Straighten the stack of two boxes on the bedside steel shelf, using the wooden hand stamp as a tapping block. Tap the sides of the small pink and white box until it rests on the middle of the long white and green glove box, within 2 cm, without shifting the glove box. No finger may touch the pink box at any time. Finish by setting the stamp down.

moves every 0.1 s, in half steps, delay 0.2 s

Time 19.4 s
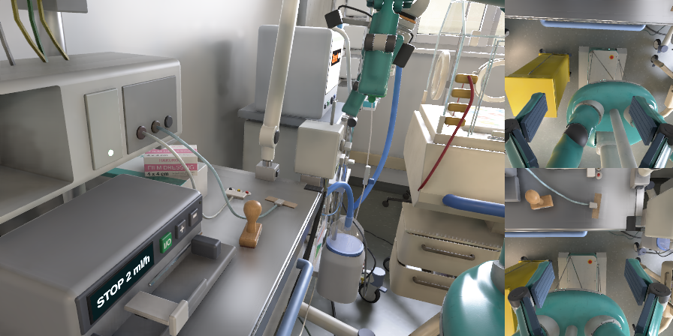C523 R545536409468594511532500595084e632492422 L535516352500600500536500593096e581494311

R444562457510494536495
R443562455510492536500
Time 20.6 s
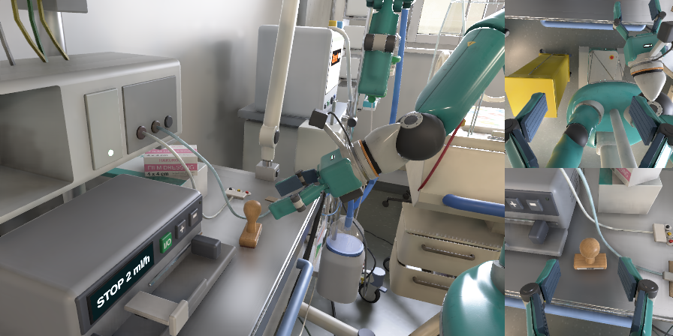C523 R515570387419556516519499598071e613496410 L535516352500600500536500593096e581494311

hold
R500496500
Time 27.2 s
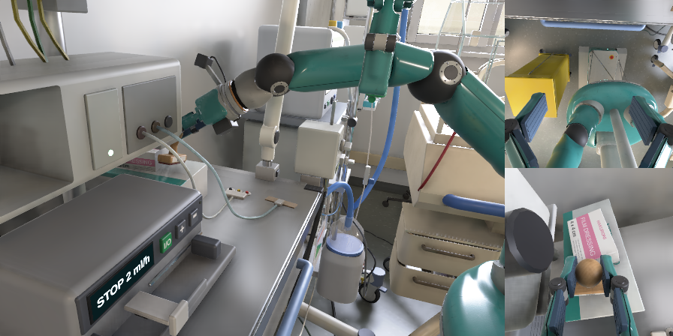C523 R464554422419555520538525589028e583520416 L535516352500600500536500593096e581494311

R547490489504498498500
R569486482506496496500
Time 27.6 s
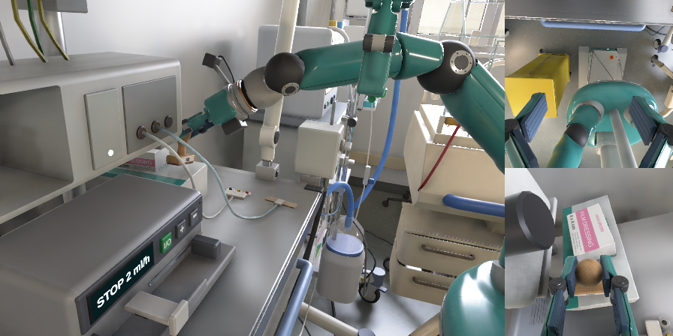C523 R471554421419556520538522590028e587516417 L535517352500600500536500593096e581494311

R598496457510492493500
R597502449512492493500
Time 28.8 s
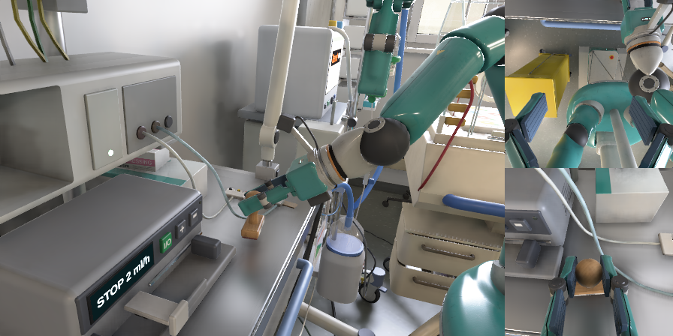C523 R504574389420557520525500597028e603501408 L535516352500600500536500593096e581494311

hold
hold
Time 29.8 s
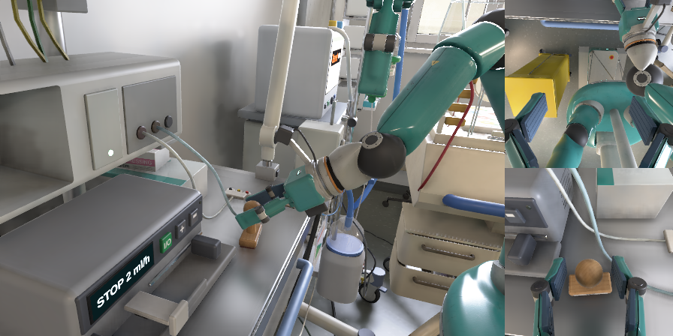C523 R503577390420556520524500597056e601503407 L535516352500600500536500593096e581494311

R538472490500500500508
R553460485
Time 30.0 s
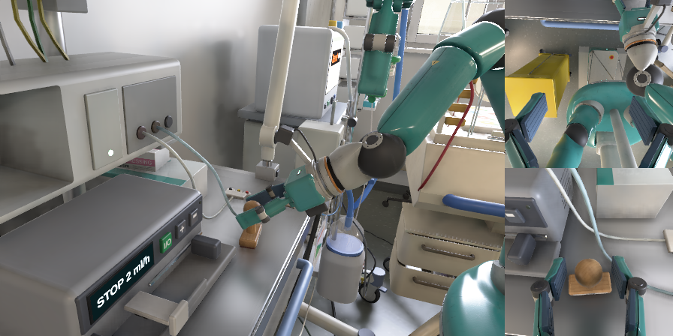C523 R504577390420556520524500597056e601503407 L535516352500600500536500593096e581494311

R561454483500500500527
R563452481
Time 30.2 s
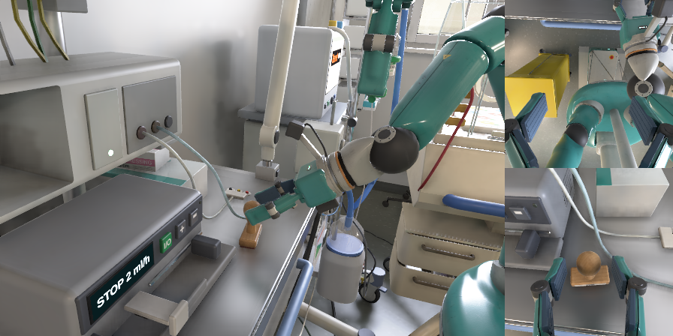C523 R509574388419556520524500597058e604500407 L535516352500600500536500593096e581494311

R563452479500500500522
R557454481
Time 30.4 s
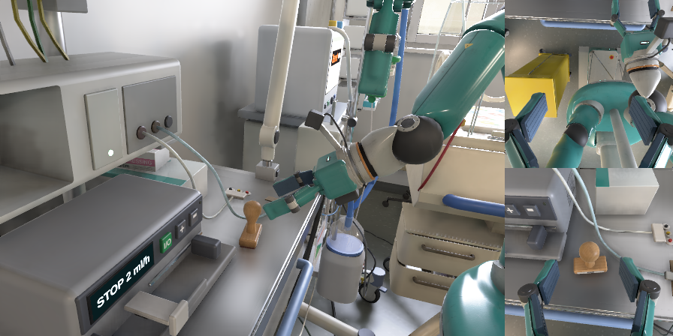C523 R515569386419556520524500597080e610497408 L535516352500600500536500593096e581494311

R545462486
R526478491
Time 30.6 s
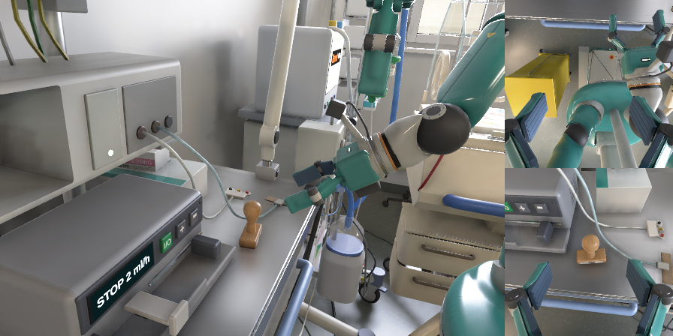C523 R522564384419555520524500597093e617494408 L535516352500600500536500593096e581494311

hold
hold
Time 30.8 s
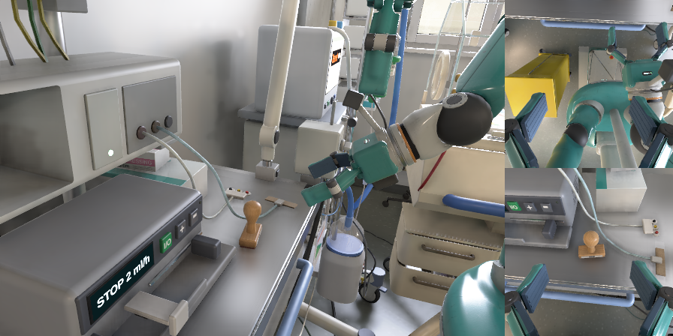C523 R526560383419555520524500597095e622492409 L535516352500600500536500593096e581494311

hold
hold
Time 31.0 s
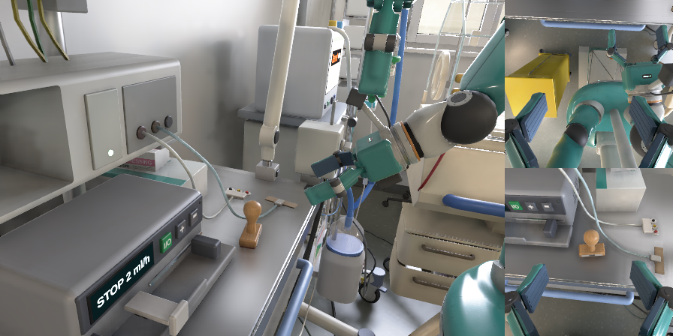C523 R527560382419556520524500597095e623492409 L535516352500600500536500593096e581494311

hold
hold
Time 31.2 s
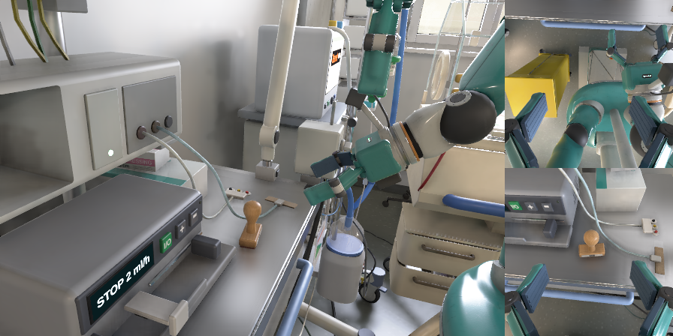C523 R527560382419556520524500597096e623492409 L535516352500600500536500593096e581494311

hold
hold
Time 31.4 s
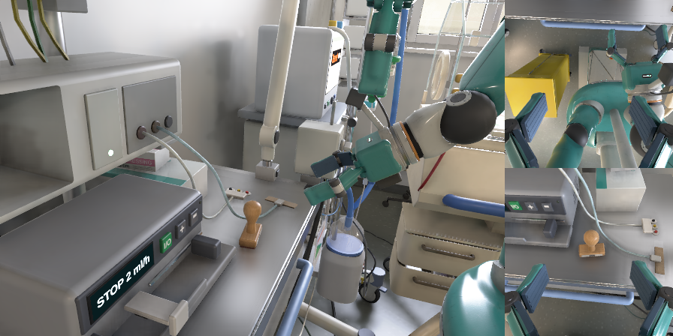C523 R527560382419556520524500597095e623492409 L535516352500600500536500593096e581494311

hold
hold
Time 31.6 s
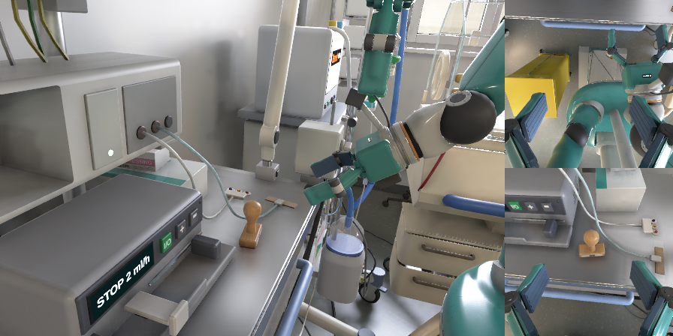C523 R527560382419556520524500597095e623492409 L535516352500600500536500593096e581494311

hold
hold
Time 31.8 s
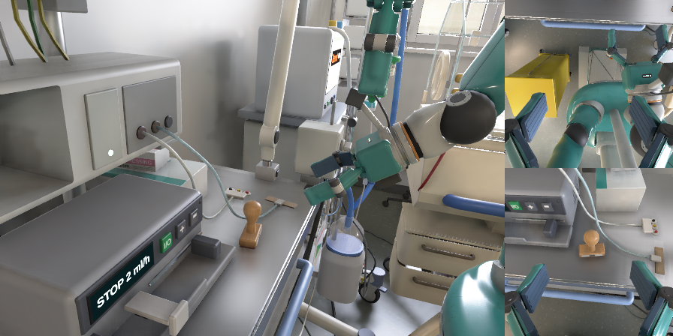C523 R527560382419556520524500597095e623492409 L535516352500600500536500593096e581494311

hold
hold
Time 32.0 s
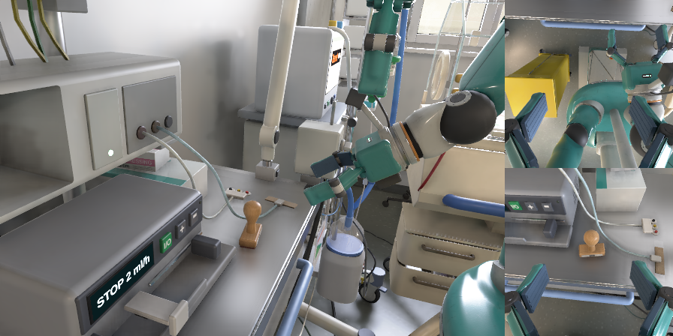C523 R527560382419556520524500597095e623492409 L535516352500600500536500593096e581494311

done
